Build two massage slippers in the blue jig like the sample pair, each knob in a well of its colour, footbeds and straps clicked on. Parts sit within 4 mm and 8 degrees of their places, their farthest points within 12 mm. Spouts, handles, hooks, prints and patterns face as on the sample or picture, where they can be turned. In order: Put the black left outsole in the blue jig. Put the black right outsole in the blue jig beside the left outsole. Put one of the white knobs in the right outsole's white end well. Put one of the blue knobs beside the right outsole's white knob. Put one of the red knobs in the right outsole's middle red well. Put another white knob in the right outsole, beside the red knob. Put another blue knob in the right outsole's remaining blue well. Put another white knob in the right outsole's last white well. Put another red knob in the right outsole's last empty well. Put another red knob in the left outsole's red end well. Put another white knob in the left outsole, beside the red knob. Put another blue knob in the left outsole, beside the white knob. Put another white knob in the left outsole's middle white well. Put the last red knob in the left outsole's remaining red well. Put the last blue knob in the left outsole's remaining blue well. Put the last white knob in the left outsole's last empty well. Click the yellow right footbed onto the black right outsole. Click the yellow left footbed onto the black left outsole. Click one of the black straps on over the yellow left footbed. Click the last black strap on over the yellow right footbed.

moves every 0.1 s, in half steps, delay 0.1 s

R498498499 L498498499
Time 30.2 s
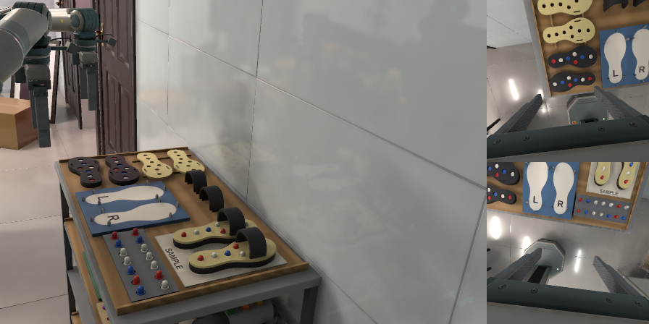C523 R389617526500600500546500411128e391563443 L382630646500600500545500411128e305574682

B503500500
B511500500
B522500500
B533500500
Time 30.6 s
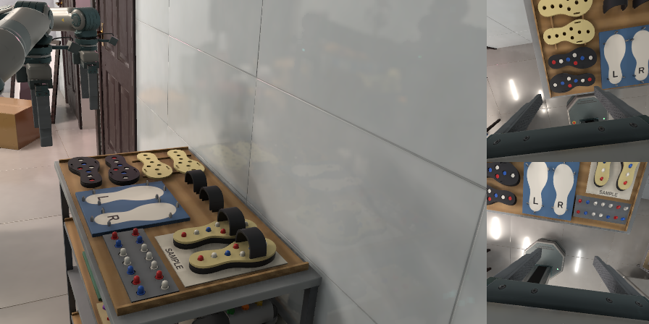C523 R391616527501600500546500411128e393563444 L383630647500600500545500411128e307574682

B541500500
B546500500
B549500500
R492496498 B549500500
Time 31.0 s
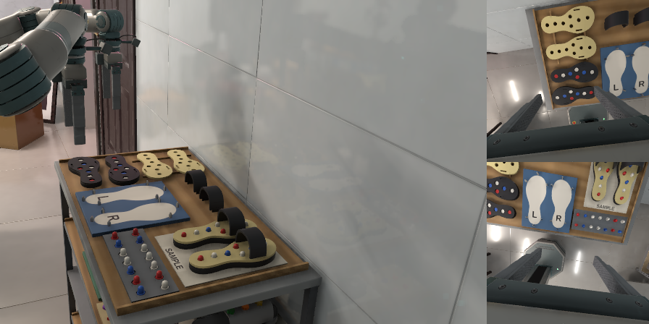C523 R411617537500600500546500411128e413563454 L403631657500600500545500411128e326574692

B545500500
B540500500
B532499500
B522499500
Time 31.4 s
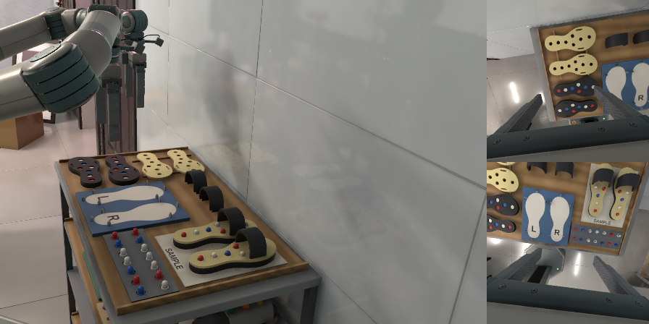C523 R427617545500600500546500411128e428563461 L419631665500600500545500411128e342574700

B511500501
hold
hold
hold
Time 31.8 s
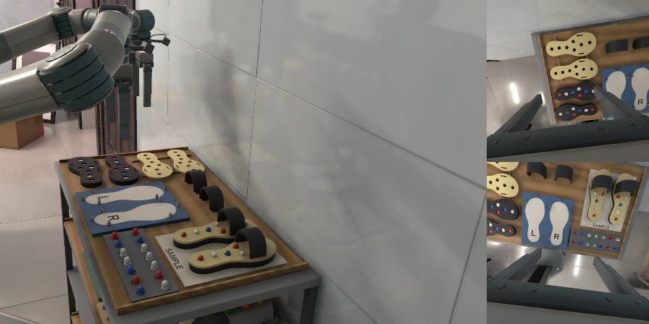C523 R428616546500600500546500411128e431563463 L420630666500600500545500411128e344574702

hold
hold
hold
hold
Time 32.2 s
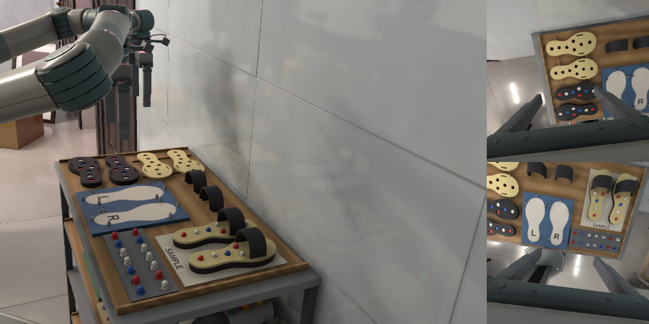C523 R429617547500600500546500411128e431563463 L421631666500600500545500411128e344574701

hold
L491512495500486500462
L487530494500472500500
L482544491500460500500
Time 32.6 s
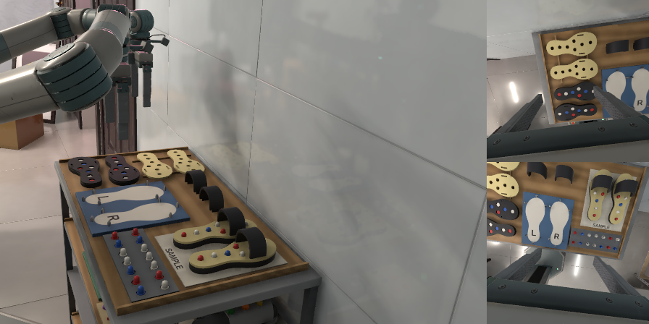C523 R429617546500600500546500411128e431563463 L420633666500600500552500414094e344575702

L480546490500456500500
L478546490500454500500
L480548490500454500500
L480548490500454500500
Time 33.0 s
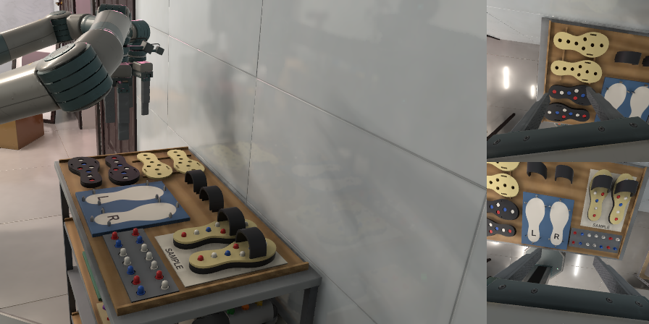C523 R429617547500600500546500411128e431563463 L417641664500600500573500432090e342578704

L480548490500454500500
L480548490500454500500
L478548490499454498500e494514507
L478548490499454498500e491514508
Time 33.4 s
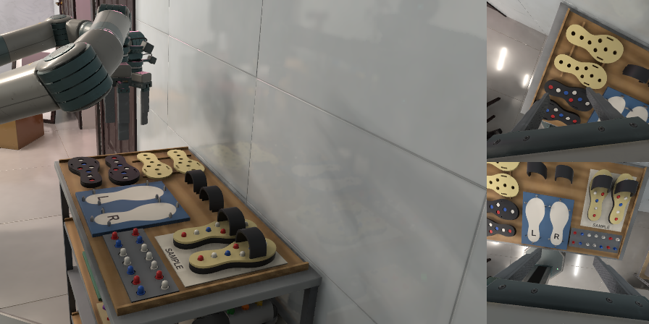C523 R429617547500600500546500411128e431563463 L414649662500600500588501452090e341581705

L478546490500454500500e494516507
L479546488500454500500
L480548488500454500500
L480548490500454500500
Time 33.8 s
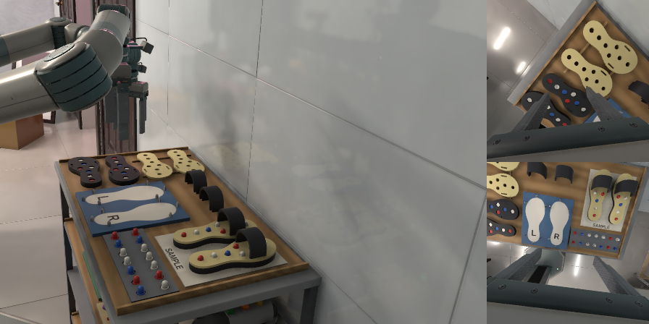C523 R429617547500600500546500411128e431564463 L411658661500600500598500478090e340583707

L480548490500454500500
L478548490500456500500
L480548490500456500500
L480548490498454499500
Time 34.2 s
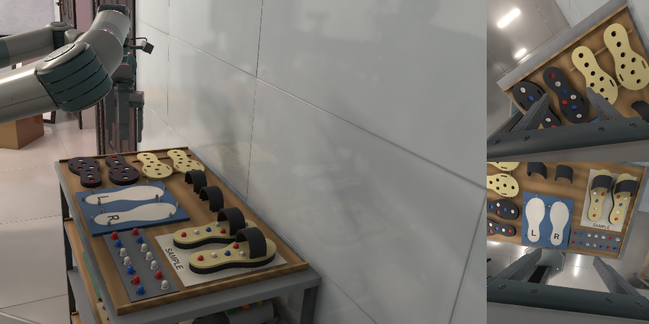C523 R429617547500600500546500411128e431564463 L407668659500600500600500510090e339589708

L482548491498454499500
L482546489501454498500
L482548491500456500500e504518499
L484546491500464500500e504520499
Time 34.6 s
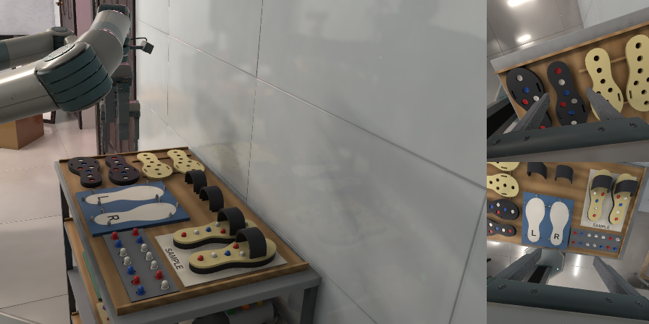C523 R429617547500600500546500411128e431564463 L405675657500600500594500534090e339592708

L488542492500474500500
L491528495500486500500
hold
hold
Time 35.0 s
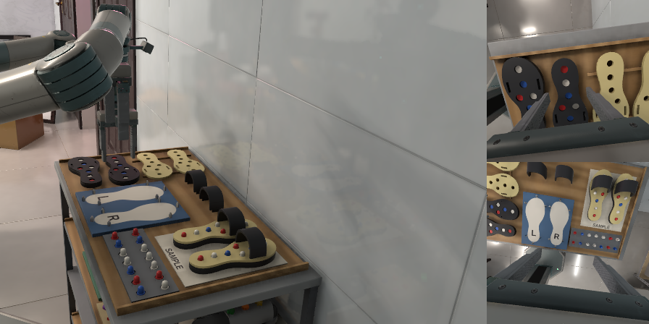C523 R429617547500600500546500411128e431563463 L403682656500600500588500548090e339596709

hold
hold
L498498499
L496498499
L496496499
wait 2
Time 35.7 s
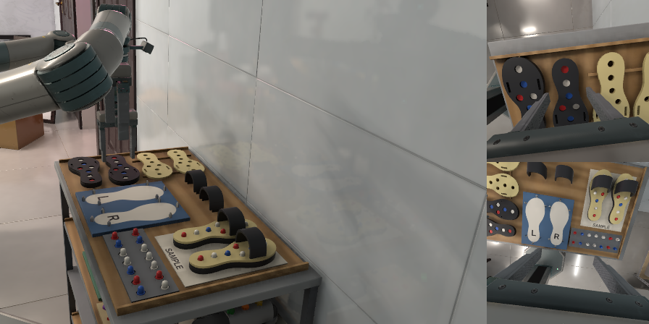C523 R429617547500600500546500411128e431563463 L403682656500600500588500548090e339596709

hold
L498518499
L500536500
L498546499
L498538499
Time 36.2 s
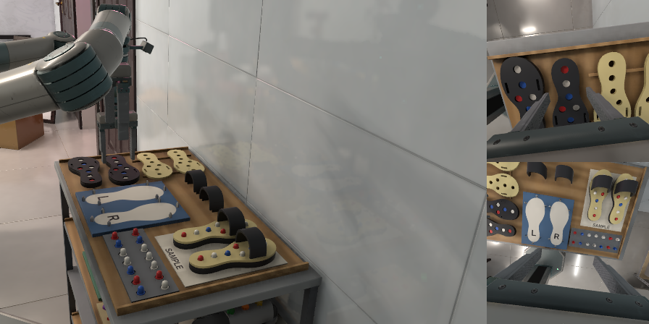C523 R429617547500600500546500411128e431563463 L403686656500600500588500548090e339599708

L498522499501498498500
hold
hold
hold
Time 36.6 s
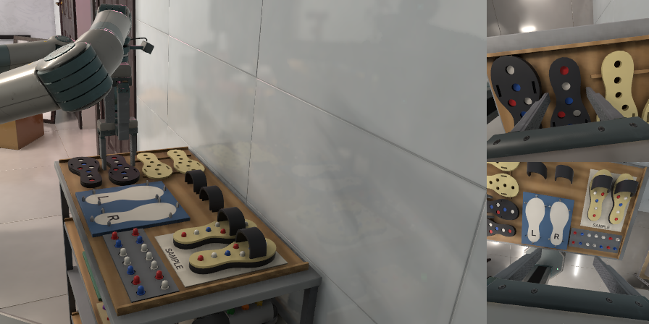C523 R429617547500600500546500411128e431563463 L403690656500600500587500549090e339600708

hold
L498500499500500500460
L498498499500500500460
L498498499500500500460
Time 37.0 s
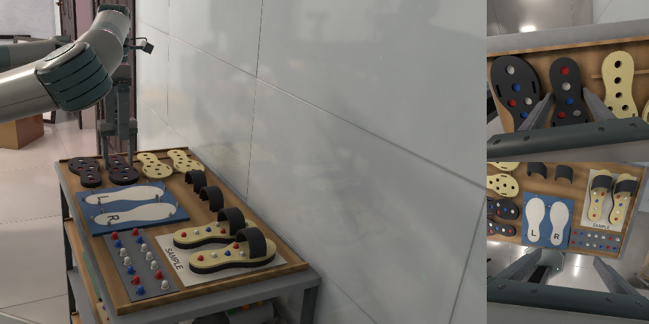C523 R429617547500600500546500411128e431563463 L403690656500600500587500549063e339600708

L498498499500500500490
L499488498500500500490
L499472496500496500490
L501458488500486500500
L504456472500472500500
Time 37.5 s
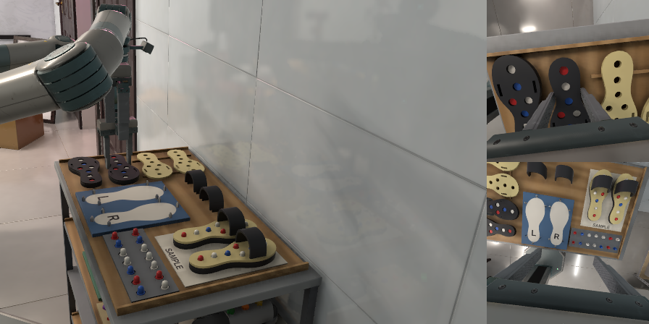C523 R429617547500600500546500411128e431563463 L403688656500600500587500549063e340600708

L506462456500462500500
L509472446500456500500e535484479
L508480442498456499500e541486472
L509486440498456499500
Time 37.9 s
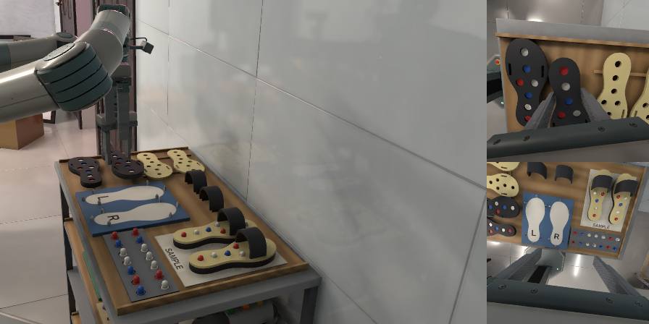C523 R429617547500600500546500411128e431563463 L404682650500600501575500566063e343596706

L509490438498456499500
L509492438500454500500
L509494438500454500500
L509496438500456500500
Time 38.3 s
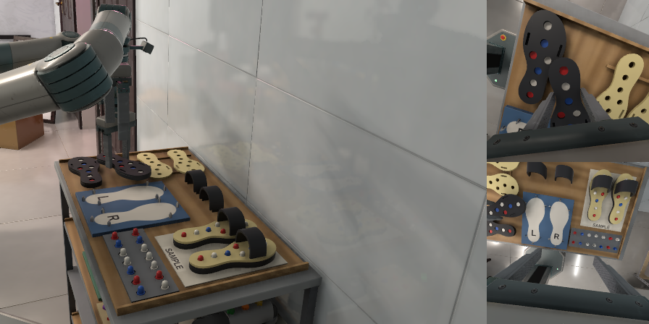C523 R429617547500600500546500411128e431563463 L406680637500600500551500586063e353595699

L509496438499456498500
L509496440499456498500
L509494440499454498500
L509494440500454500500
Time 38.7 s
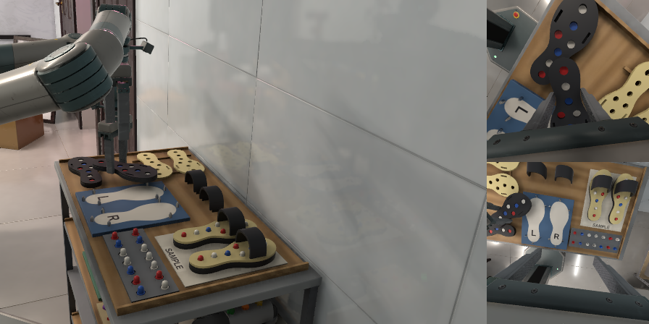C523 R429617546500600500546500411128e431563463 L408680628500600500530500596063e358595695

L509494438500454500500
L509496438500456500500
L509496438498456499500e540498455
L509496440498456499500
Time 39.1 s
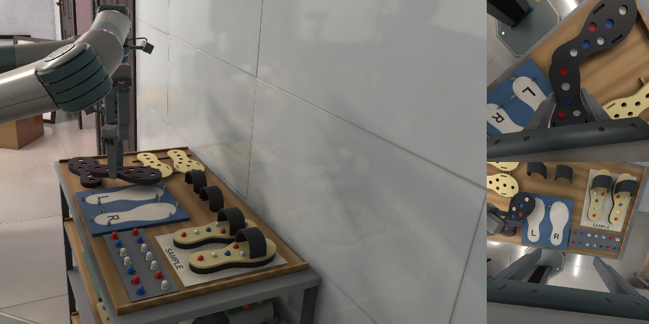C523 R429617546500600500546500411128e431563463 L410679617500600500502500600063e366595687

L509496440500454500500
L509496438500454500500
L509498438501454498500
L509502440499456498500
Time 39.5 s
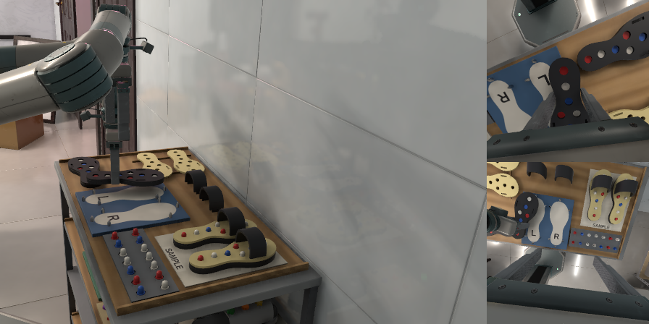C523 R429617546500600500546500411128e431563463 L412679605500600500471500596063e374595677

L506508448499464498500
L503514461498476499500
L501514475
L501510490500496500500
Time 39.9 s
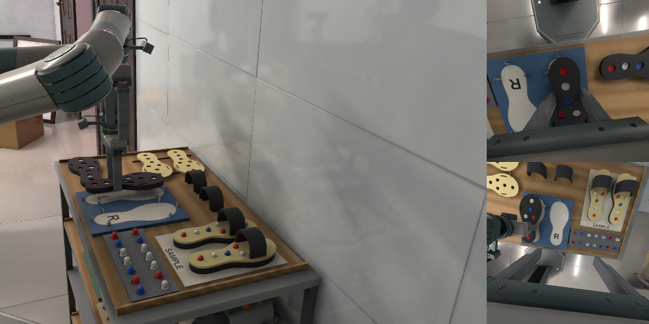C523 R429617546500600500546500411128e431563463 L414681596500600500452500588063e378597671

hold
hold
hold
L498500501
L498504499
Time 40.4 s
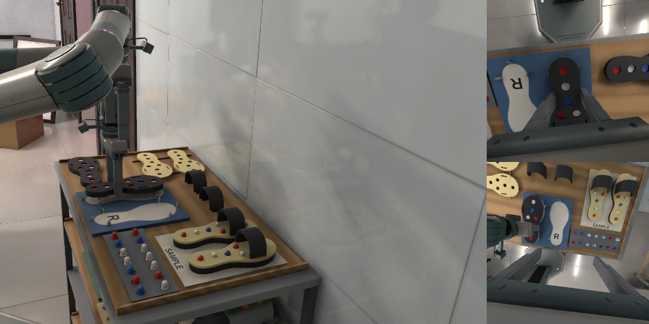C523 R429617546500600500546500411128e431563463 L414682595500600500451500587063e379597671

L498512499
L498516499
L496518501
L496516501
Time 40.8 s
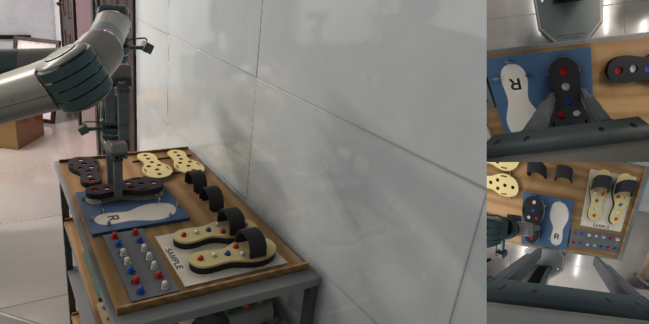C523 R429617546500600500546500411128e431563463 L414684595500600500451500587063e379599670

L496512501
L498508501
hold
hold
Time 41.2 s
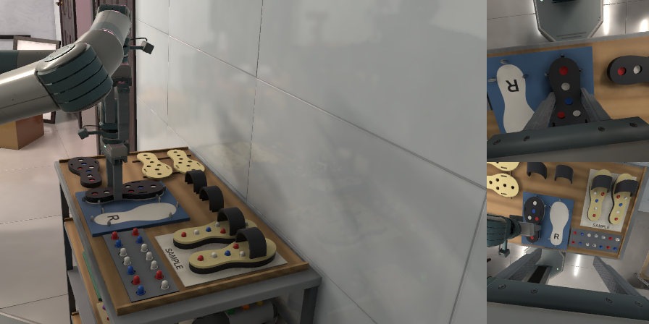C523 R429617546500600500546500411128e431563463 L414687595500600500451500587063e379601670

hold
R508498477 L498498501500502500527
R524498453 L498494501
R539498420 L498478501
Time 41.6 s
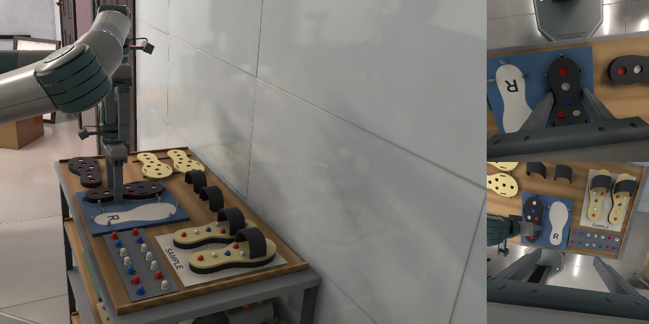C523 R431617543500600500546500411128e430565460 L414687595500600500452500588090e379601670

R552500398e465540417 L495462505501504498500
R557500387 L485462515501516498500
R558498383 L476472526500532500500
R558498383 L469484535500542500500
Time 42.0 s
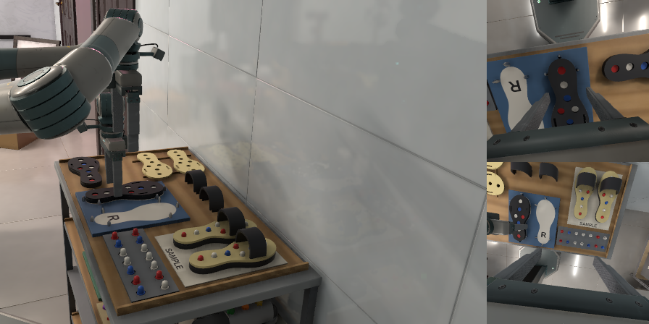C523 R439617527500600500546500411128e425571448 L413682596501600500457500590090e378597672

R558498383 L469490537500546500500
R560498384498502499500 L469494537500546500500
R561498382e459534447 L469496537501546502500
R561498382 L467498536501546502500
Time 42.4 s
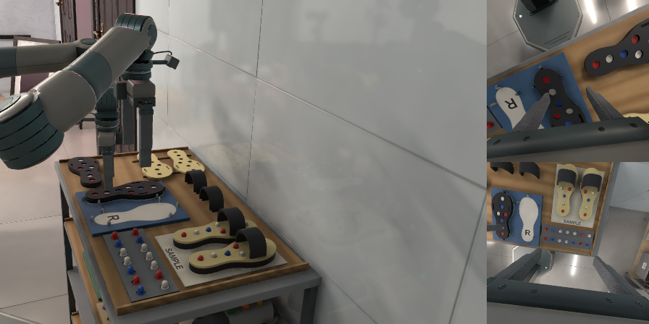C523 R452617504499600500545501411128e416581433 L407680604500600500487500599090e372596680

R557498385501500498500 L469498537500546500500
R549498402 L467498536500546500500
R538498424 L468498539500546500500e469492535
R523496455e493504494 L468498539500546500500
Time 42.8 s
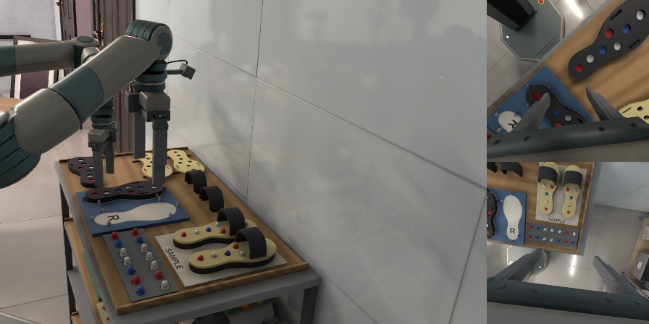C523 R460617487499600501545502411128e411585428 L403680609500600500512500599090e369595684

L469498537500548500500
L469496537500546500500
L467498536500546500500
L469498537500546500500
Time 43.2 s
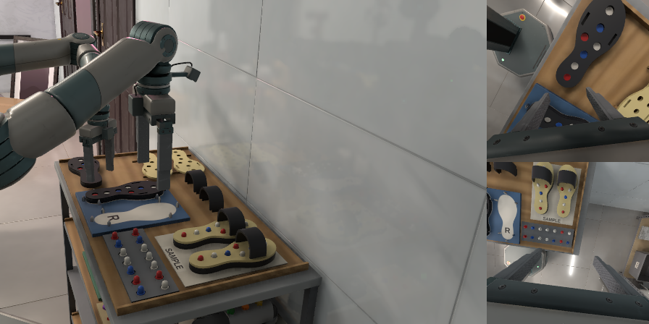C523 R463617483500600501545501411128e409586427 L398680616501600500540500592090e363594690

L469498537500546500500
L469500537502546501500
L467500536502546501500
L466500538500546500500
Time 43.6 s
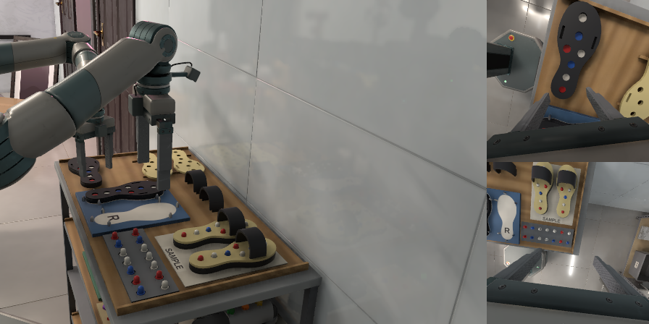C523 R463617483500600501545501411128e409586427 L392680622501600500564499577090e357594696

L467500536499546502500
L468502539499546502500
L469504537500546500500e464496523
L472508534500538500500
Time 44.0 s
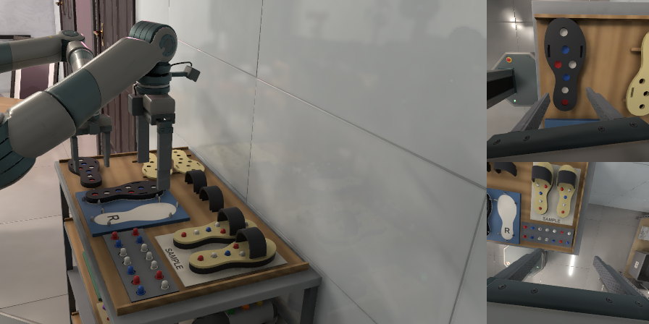C523 R463617483500600501545501411128e410586427 L386681629500600500585500553090e348594703

L475512528500528500500
L482510518
L489506509500506500500
L495500503
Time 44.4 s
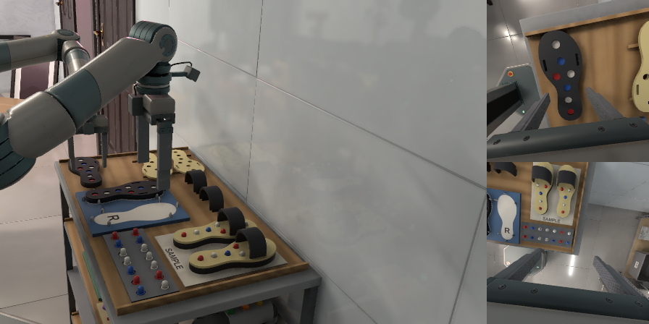C523 R463617483500600501545501411128e410586427 L383682633500600500591500541090e344594706

hold
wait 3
R493496502
hold
hold
